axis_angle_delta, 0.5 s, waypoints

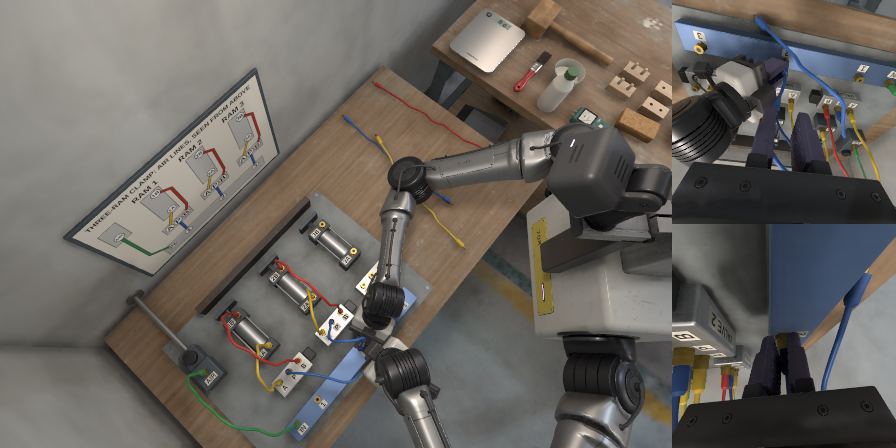R 460 181 61, 22 53 -82, -92 38 0, 12. L 438 216 229, 18 -14 -97, 61 79 0, 19. Base. Camera 528 222 1170, 2 -31 -95, -100 -7 0

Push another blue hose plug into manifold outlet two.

right position: 0.0 0.0 0.2; rotation: 0.92 -0.07 0.39 0.1; gripper: 2.7
left position: 0.0 0.0 0.0
base: 0.0 0.0 0.0
